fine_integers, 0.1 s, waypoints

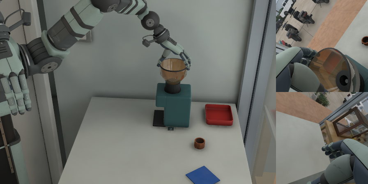R 527 15 524, 0 0 -100, 100 0 0, 81, tips 13 -10 103, 18 89 104, 3 90 105, -11 90 102. L 204 674 256, -1 1 -100, -72 -69 0, 81, tips 15 19 99, 17 -96 100, 4 -94 102, -11 -91 101. Base. Camera 1205 -118 932, -72 45 -53, 54 84 -1
52694,1495,52417,22210,22214,-53,8060,1252,-1034,10330,1776,8897,10428,330,8962,10528,-1056,8989,10218,20423,67415,25579,-28874,12271,150,8060,1452,1927,9903,1749,-9569,10040,358,-9434,10238,-1109,-9139,10073,0,0,0

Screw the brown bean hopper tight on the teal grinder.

52612,1616,52463,22212,22210,-24,8060,1251,-1033,10330,1776,8897,10428,329,8961,10529,-1056,8988,10219,20324,67497,25522,-29356,11136,141,8060,586,532,10307,1849,-8369,10440,371,-8941,10363,-948,-8686,10289,9,9,-1
